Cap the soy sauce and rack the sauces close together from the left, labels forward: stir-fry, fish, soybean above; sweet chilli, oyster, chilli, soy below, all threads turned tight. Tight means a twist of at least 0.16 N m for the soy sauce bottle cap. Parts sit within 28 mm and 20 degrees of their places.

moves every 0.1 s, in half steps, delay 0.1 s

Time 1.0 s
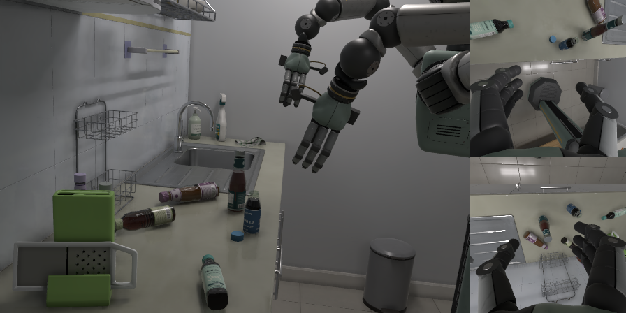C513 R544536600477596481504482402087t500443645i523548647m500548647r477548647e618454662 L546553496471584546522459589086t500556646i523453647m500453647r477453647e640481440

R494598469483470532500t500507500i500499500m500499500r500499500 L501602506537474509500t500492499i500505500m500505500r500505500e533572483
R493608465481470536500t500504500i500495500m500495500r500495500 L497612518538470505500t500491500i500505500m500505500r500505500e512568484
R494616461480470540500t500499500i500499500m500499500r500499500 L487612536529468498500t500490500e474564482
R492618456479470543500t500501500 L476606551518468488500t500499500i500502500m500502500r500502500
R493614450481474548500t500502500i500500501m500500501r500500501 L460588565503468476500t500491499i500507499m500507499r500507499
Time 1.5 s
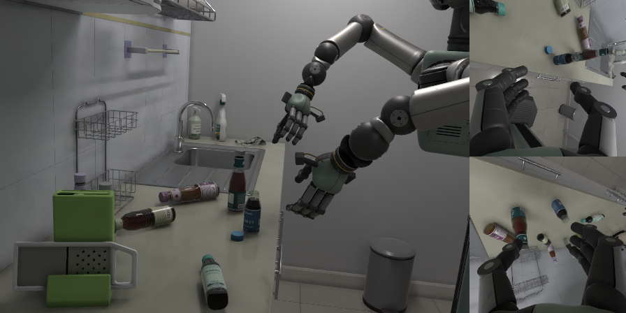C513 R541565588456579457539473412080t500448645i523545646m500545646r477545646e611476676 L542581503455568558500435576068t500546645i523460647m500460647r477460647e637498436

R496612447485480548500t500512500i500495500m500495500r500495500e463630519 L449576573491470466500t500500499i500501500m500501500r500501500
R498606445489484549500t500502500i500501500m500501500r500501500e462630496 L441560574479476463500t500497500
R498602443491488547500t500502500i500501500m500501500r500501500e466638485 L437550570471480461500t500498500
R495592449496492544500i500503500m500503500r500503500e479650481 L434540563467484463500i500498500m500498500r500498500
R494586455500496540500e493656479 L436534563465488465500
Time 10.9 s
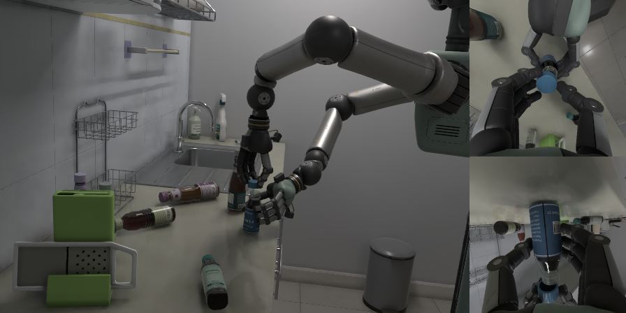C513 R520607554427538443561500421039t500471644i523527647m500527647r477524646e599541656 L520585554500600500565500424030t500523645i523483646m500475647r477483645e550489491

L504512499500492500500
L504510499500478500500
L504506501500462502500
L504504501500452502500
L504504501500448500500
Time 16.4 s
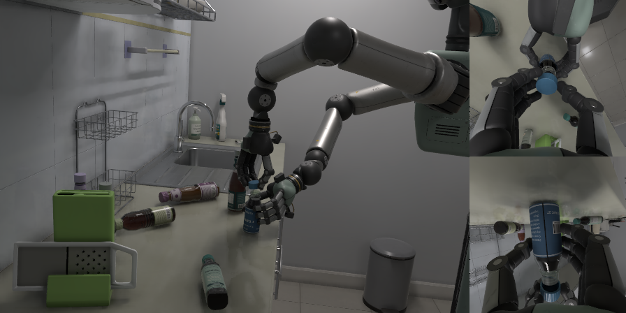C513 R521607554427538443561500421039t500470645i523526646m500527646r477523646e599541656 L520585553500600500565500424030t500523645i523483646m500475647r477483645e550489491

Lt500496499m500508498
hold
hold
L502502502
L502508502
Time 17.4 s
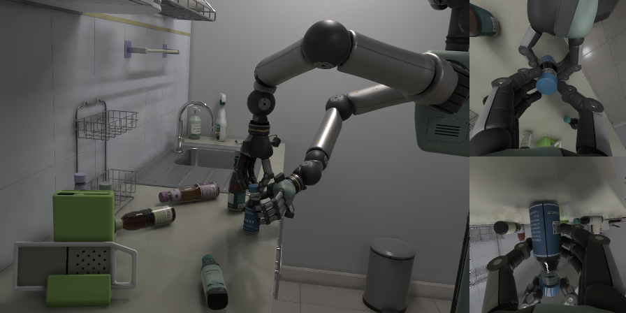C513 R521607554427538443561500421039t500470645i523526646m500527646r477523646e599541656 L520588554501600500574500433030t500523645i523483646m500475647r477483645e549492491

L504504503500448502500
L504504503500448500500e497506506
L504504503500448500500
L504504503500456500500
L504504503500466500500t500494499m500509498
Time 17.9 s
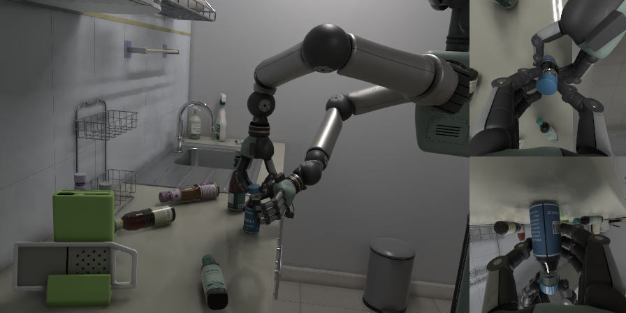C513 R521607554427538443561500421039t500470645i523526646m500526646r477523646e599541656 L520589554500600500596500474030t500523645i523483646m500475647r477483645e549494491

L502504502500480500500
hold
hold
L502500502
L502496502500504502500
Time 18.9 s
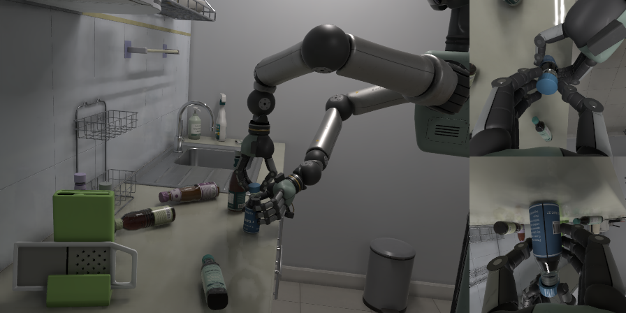C513 R521607554427538443561500421039t500470645i523526646m500526646r477523646e599541656 L520587554500600500592500460030t500523645i523483646m500476647r477483645e549491491

L502490500500564500500t500496499
L502492500500550500500t500495499m500508498
L502496500500532500500t500494498m500509498
L504498503500516500500r500501500
hold
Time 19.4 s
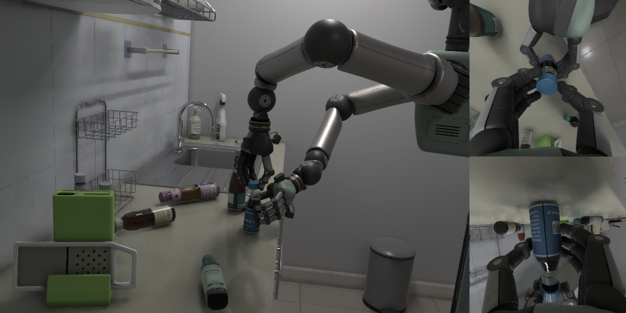C513 R521607554427538443561500421039t500470645i523526646m500526646r477523646e599541656 L520586554500600500566500425030t500524645i523483646m500476647r477482645e549490491

hold
Li500501500
hold
L502502500
L502506500
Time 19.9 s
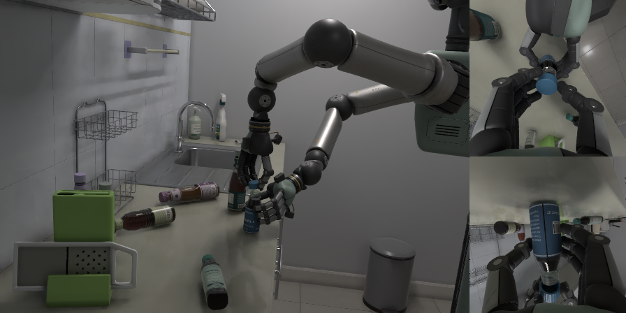C513 R521607554427538443561500421039t500470645i523526646m500526646r477523646e599541656 L520586554500600500565500424030t500523645i523483646m500475647r477483645e549490491

L502510500500496500500
L502510502500490500500
L502508502500476500500e497502508
L502504502500460502500e497502506
L504502501500450502500
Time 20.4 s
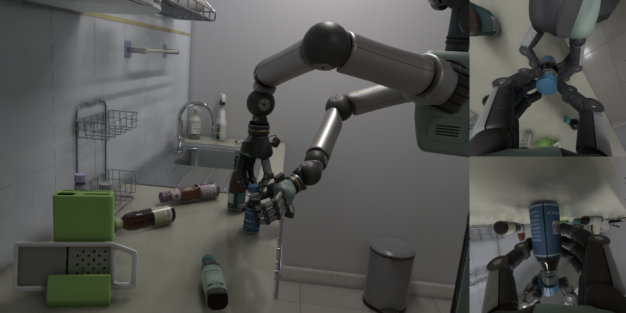C513 R521607554427538443561500421039t500470645i523526646m500526646r477523646e599541656 L520589554500600500574500433030t500523645i523483646m500475647r477483645e549491492

L504504501500450500500
L504506501500448500500
L504506501500450500500
L504504501500458500500
L502504500500466500500t500494499m500510497e497504506
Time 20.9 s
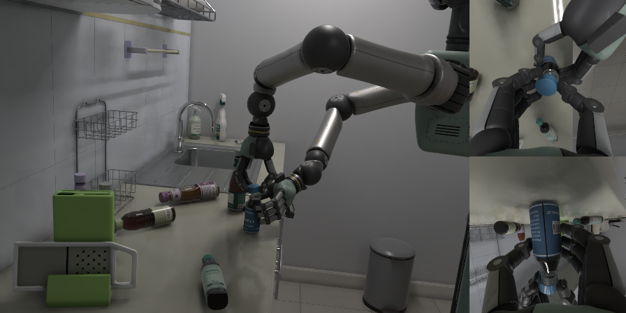C513 R521607554427538443561500421039t500470645i523526646m500526646r477523646e599541656 L520589554500600500596500473030t500523644i523483646m500475647r477483645e548494491

L504504501500480500500
L504504501m500511497
hold
hold
L504502501
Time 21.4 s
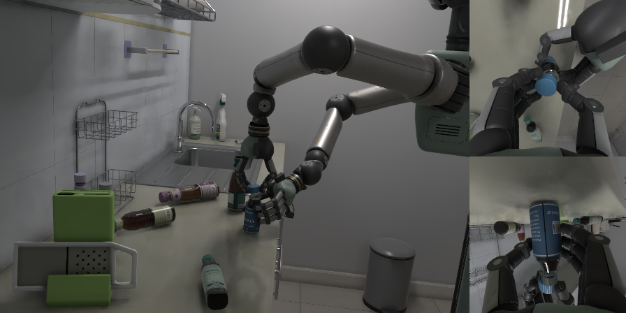C513 R521607554427538443561500421039t500470645i523526646m500526646r477523646e599541656 L520589554500600500599500485030t500522644i523483646m500475647r477483645e548494491

L504498501500504500500
L504494501500514500500
L504490503500526500500
L504488503500544500500
L504488501500560500500m500509498
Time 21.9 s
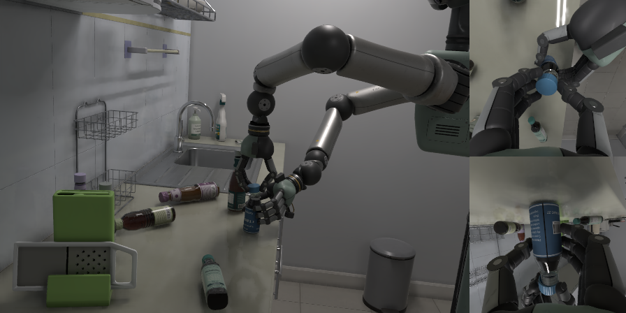C513 R520607554427538443561500421039t500470645i523526646m500526646r477523646e599541656 L520588554500600500596500471030t500523645i523483646m500475647r477483645e549493491

L502490500500566500500e501484508
L502490500500564500500t500495499i500499500m500508498
L502492502500550500500
L504494501500532500500r500499500
L504496501498516500500m500509498
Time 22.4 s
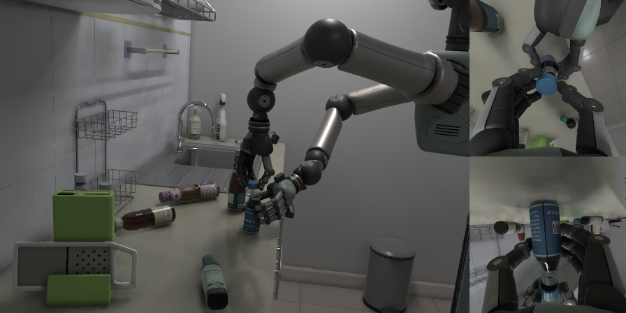C513 R521607554427538443561500421039t500470645i523526646m500526646r477523646e599541656 L520586554500600501568500427030t500523645i523483646m500475647r477483645e549490491

hold
hold
hold
R502498500500500500500 L502498500501500504500
R500500500500500498500 L502498498501500506500
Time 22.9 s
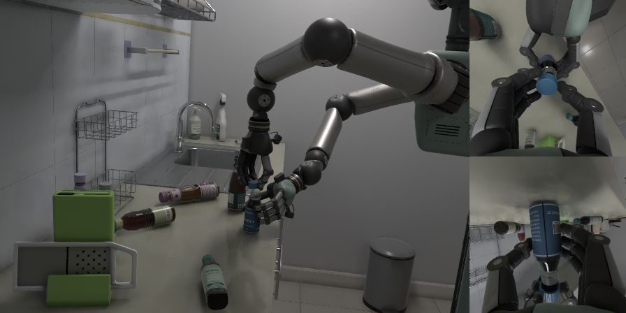C513 R521607554427538443561500421039t500470645i523526646m500526646r477523646e599541656 L520586554500600500565500424030t500523645i523483646m500476647r477482645e549490491

R500500498503500496500 L501498496501500508500
R500500500503500494500 L501498496500500512500
R500500500503500492500 L501498496500500514500
R498500500503500492500 L501498496500500514500
R500500500503500494500 L501498496501500510500
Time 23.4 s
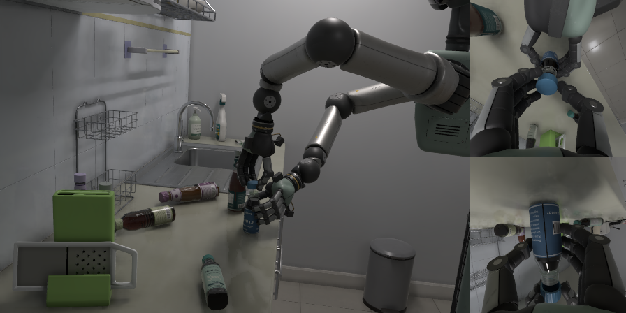C513 R520607554429543444561499421039t500470645i523526646m500526646r477523646e598539656 L519586553490600500564507424030t500523645i523483646m500476647r477482645e551490488

R500500498 L500498498501500506500
L500498498499500504500
R500502500 L502498500
hold
hold
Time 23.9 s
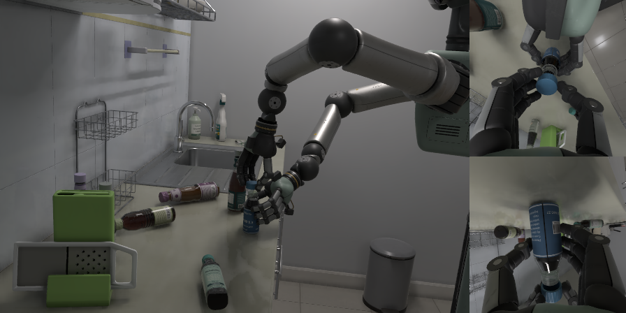C513 R519607553430545445561498421039t500470645i523526646m500526646r477523646e598538655 L519586552486599500564510424030t500523645i523483646m500476647r477482645e551490487

L506502501
R502502500 L506506503
L506510503
L505510505500498500500
L506508503500488500500
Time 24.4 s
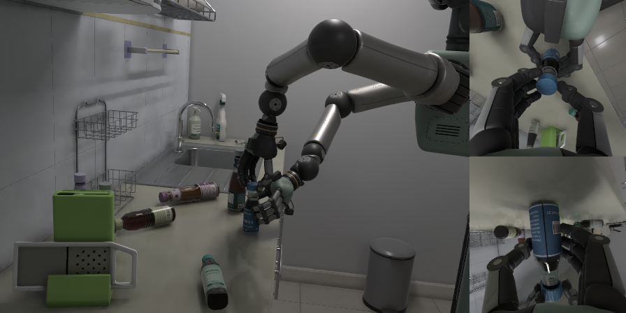C513 R520607553430545445561498421039t500470645i523526646m500526646r477523646e598538655 L519587552486599500564509424030t500523645i523483646m500476647r477482645e550491488

L504504503500476500500
L502504502500468500500e494498515
L502502502500464500500
L502502500500464500500
L502502500500464500500
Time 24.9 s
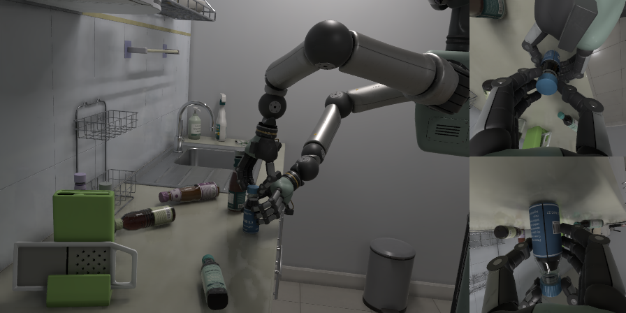C513 R520607553430545445561498421039t500470645i523526646m500526646r477523646e598538655 L520589553486599497581509443030t500523645i523483646m500476647r477482645e549492491

L502502500500464502500
L504500503500464502500
L504500503500468500500
L502500502500476500500
L502498500500488500500
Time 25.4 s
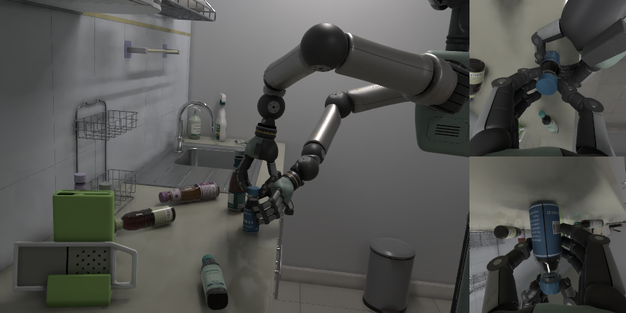C513 R520607553430545445561498421039t500470645i523526646m500526646r477523646e598538655 L520590553488599493595509471030t500523645i523483646m500476647r477482645e548493494

L502498500500496500500
hold
hold
L502500500500504500500e499494504
L504502501500510500500
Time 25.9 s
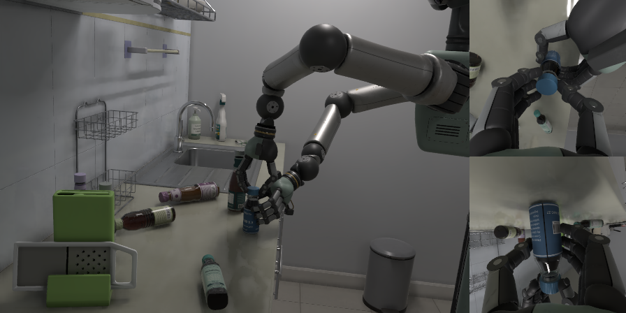C513 R520607553430545445561498421039t500470645i523526646m500526646r477523646e598538655 L520590553488599492596509474030t500523645i523483646m500476647r477482645e548492494

L504502501500530500500
L502502500500552500500
L502500498500566500500
L502498498500572500500e509498479
L502498498500574500500
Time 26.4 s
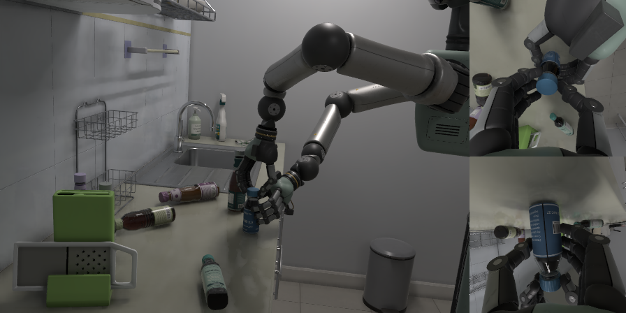C513 R520607553430545445561498421039t500470645i523526646m500526646r477523646e598538655 L520591553486599498578509438030t500524645i523483646m500476647r477482645e549492489

L502498498500574500500
L502498498500574500500e509500481
L502498498500574500500m500507498
L502498498500574500500
L500498498500574500500e505498493
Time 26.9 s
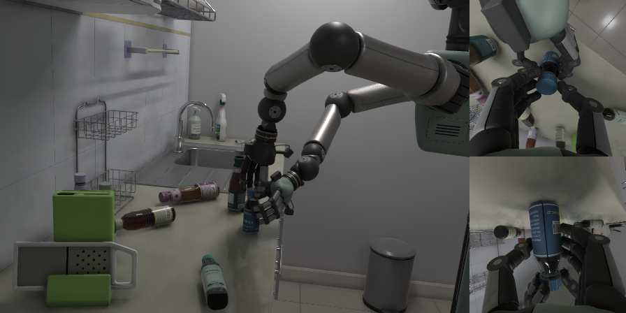C513 R520607553430545445561498421039t500470645i523526646m500526646r477523646e598538655 L520591553488599507520510403030t500523645i523483646m500475647r477482645e552492483

L500498498500576500500e503506494
L500498500500576500500
L502500500500574500500
L502498500498574500500
L500498500498574500500
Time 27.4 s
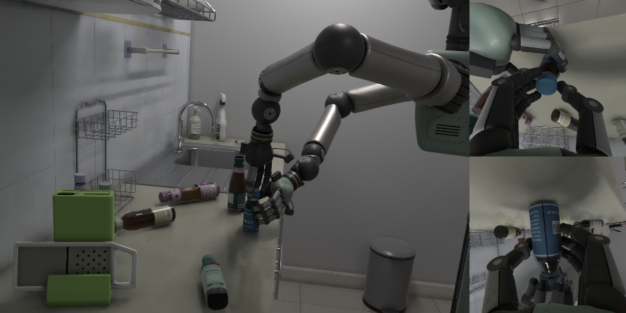C513 R520607553430545445561498421039t500470645i523526646m500527646r477523646e598538655 L519591552496599514453510413030t500523645i523483646m500475647r477482645e553493481

L500498500500574500500
L500498500500576500500e492508511
L502498500500576500500
L502500500500574500500
L502498502500576502500
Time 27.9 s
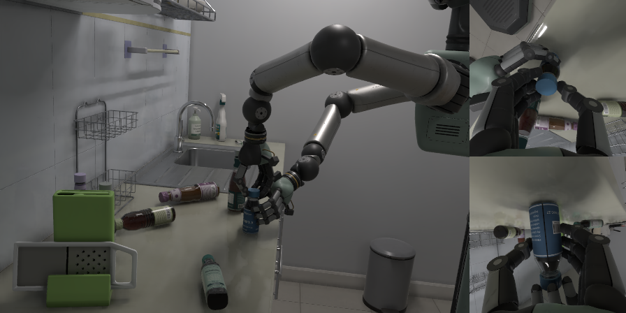C513 R520607553430545445561498421039t500470645i523526646m500527646r477523646e598538655 L519591552506599514408510463030t500523645i523483646m500475647r477482645e551493484

L502498500500576502500
L502500500498574500500e487498531
L502500500498574500500
R501502504500500498500 L502498502500572500500
L502498502500562500500
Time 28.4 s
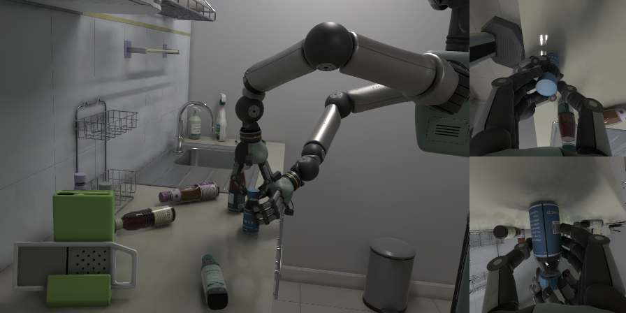C513 R519607553430545445561498421039t500470645i523526646m500527646r477523646e598538655 L519591553513599507405510531030t500523645i523483646m500475647r477482645e549491492

L502500500500548500500
L502498500500528500500
hold
hold
Lt500496499m500506499
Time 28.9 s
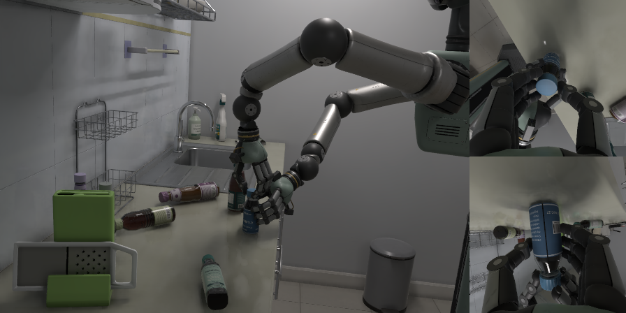C513 R519607553430545445561498421039t500470645i523526646m500527646r477523646e598538655 L519591553515599504419510557030t500523645i523483646m500475647r477482645e548490495

Lt500499500m500502500
L502496500t500501500m500499500
R503502505500500500500 L502494498500496502500i500499500r500499500
L504496499497476504500t500501500i500498500m500499500r500498500
L504500501497450504500m500499500
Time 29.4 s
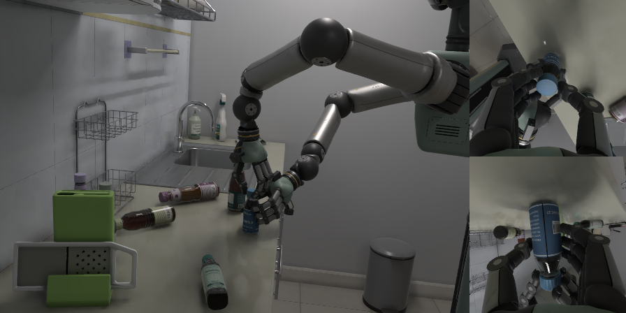C513 R519607553430545445561498421039t500470645i523526646m500527646r477523646e598538655 L519591553514599504416509554033t500525646i523482646m500474647r477482645e548490494

L504500501497426506500t500503500i500496500m500497500r500496500
L506500501497410508500t500507499i500492500m500494499r500492500
L506498501495404507500t500509499i500488501m500491500r500489501e505512482
L504498501493404505500t500507499m500494500r500490501
L504496503493404503500i500493501m500497500
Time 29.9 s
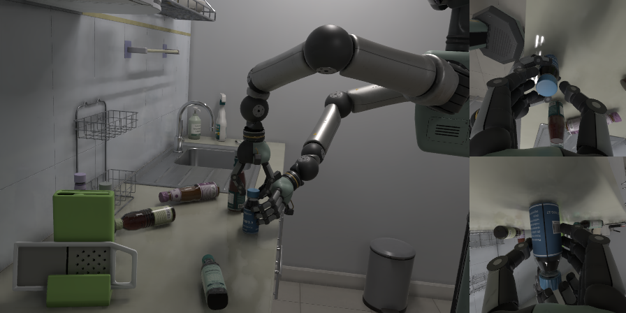C513 R519607553430545445561498421039t500470645i523526646m500527646r477523646e598538655 L519591552504600506402505482046t500531645i523473646m500468647r477473646e550494488

L504498503493402503500m500501500
L504498503492402501500e492506513
L504498503492402499500r500499500
L502496502496404499500e496492516
L502498500498404500500e498488512
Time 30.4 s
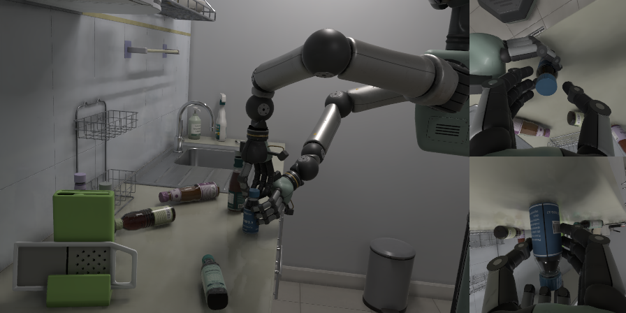C513 R519607553430545445561498421039t500470645i523526646m500527646r477523646e598538655 L519591553500600501454501411049t500534645i523468647m500467647r477468646e549495490

L502498500498418500500
L504498501498436500500
L504500501500462500500
hold
hold
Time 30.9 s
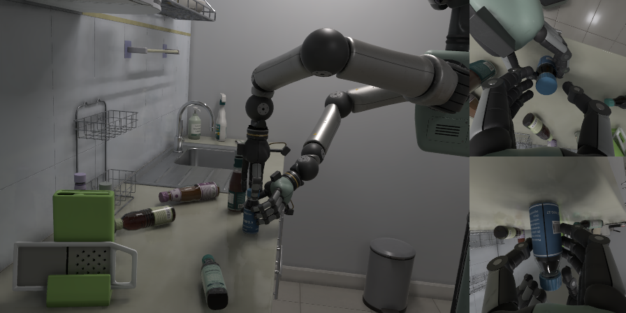C513 R519607553430545445561498421039t500470645i523526646m500527646r477523646e598538655 L519591553500600500510500400049t500534645i523468647m500467647r477468646e548495490

hold
Lt500497500i500504500m500504500r500503500
L504498499500504500500t500493500i500507500m500507500r500507500
L504498499500506500500t500490500i500510500m500510500r500510500
L504498499500508502500t500488500i500511500m500511500r500512500
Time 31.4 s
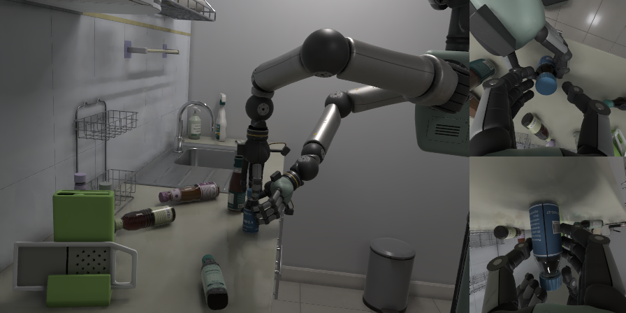C513 R519607553430545445561498421039t500470645i523526646m500527646r477523646e598538655 L519591552501600500508500400042t500531645i523472647m500472647r477472646e549495490

L502498498500508502500t500488500i500507500m500500499r500510500
L502498498500512500500t500495500i500506500m500499499r500505500
Rt500526492i500483494r500487495 L502498498500524500500t500500499i500501500m500504499r500499500
L502498500500540500500t500493497i500505499m500512498r500503499
L502498502498566500500t500482493i500509497m500518496r500509497e498486512
